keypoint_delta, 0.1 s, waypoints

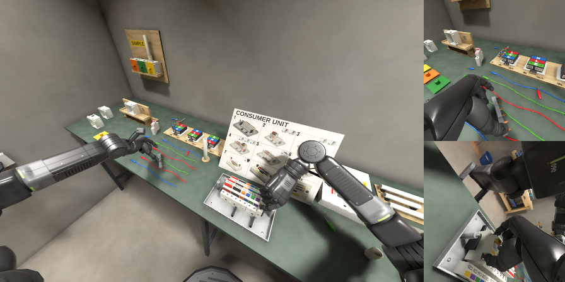R 189 490 251, -36 91 20, -51 -2 -86, 25, tips 14 20 124, 15 75 126, 6 45 63, -10 43 56, -22 42 51. L -280 495 502, 47 87 17, 34 0 -94, 55, tips 15 1 124, 15 -94 125, 7 -43 74, -10 -40 66, -21 -39 59. Base. Head 10 39. Camera 575, 0 65 76, 100 0 0

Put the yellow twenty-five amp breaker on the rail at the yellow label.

R500504497491498492506499516t502516497i502484497m500500500r500499500l500500500 L499500500502500496499500504t500500500i500499500m500500499r500500500l501499500 B500500500 E495499
